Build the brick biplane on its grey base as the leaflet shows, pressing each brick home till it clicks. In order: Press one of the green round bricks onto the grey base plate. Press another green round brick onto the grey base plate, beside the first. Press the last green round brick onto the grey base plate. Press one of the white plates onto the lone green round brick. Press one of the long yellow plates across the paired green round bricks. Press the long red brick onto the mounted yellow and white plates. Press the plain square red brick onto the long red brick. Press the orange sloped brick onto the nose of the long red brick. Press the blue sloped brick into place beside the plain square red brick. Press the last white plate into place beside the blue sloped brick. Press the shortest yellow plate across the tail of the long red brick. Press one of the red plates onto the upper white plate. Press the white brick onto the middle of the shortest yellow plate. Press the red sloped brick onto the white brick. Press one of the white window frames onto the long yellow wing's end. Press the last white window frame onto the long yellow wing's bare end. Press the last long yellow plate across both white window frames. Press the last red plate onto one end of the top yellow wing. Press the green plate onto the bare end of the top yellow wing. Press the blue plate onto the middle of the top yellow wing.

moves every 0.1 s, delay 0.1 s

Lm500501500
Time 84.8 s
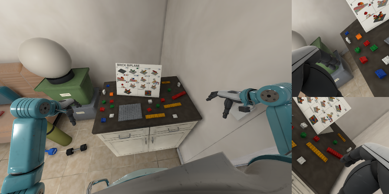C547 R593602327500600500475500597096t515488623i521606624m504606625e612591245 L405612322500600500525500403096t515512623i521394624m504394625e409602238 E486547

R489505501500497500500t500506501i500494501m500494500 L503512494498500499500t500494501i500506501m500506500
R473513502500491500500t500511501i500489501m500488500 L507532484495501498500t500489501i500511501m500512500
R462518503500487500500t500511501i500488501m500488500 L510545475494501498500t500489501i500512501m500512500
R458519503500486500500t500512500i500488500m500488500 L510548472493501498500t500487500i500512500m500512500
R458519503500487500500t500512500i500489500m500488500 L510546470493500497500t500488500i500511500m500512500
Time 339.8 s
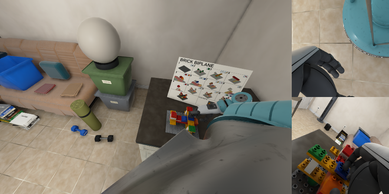C549 R571626318475597496405476518027t517518606i516576606m506544574e608581249 L458734167534572440544431442052t515487624i521420625m504420625e455611178 E466549

R499510500
R500511500
R500512500i499501503
R500512499i499502505
hold
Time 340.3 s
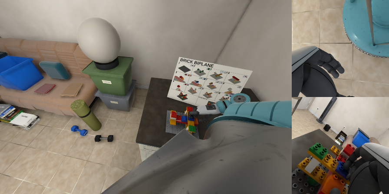C548 R570627318474596496405475518027t517518606i517575604m506544574e608582249 L458734168534572440544431442052t515487624i521420625m504420625e455611178 E466549

R501511499i499503507
hold
Ri499503508
R500512499i498504508
R500514499i498504508
Ri498505509
Ri498506509
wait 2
R500507499499500498500i498507509
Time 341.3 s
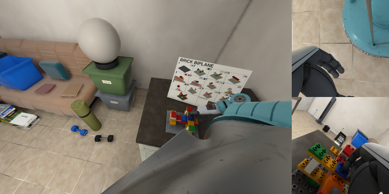C548 R570627318473596497405474518027t517518606i517574605m506544574e608582250 L458734168534572440544431442052t515487624i521420625m504420625e455611179 E466549

R500499500499500499500
R499494500
R498488500
R498475499i500502500
R499464496i501497496
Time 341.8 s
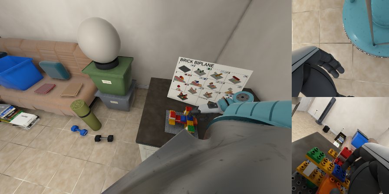C549 R570622317473596496405474518030t517518606i515581614m506544574e608581248 L458734167534572440544431442052t515487624i521420625m504420625e455611178 E466549

R499460490500500500500i501496494e499497492
R497461483i501496495e496500487
R494471473e491502478
R493483465e483508471
R494497464e478509467
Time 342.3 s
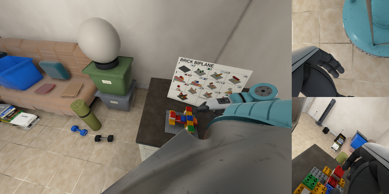C549 R568604308473596496405475518028t517518606i516576608m506544574e608579242 L457734167534572440544431442052t515487624i521420625m504420625e455611178 E466549

R494506469
R496507482
hold
hold
hold
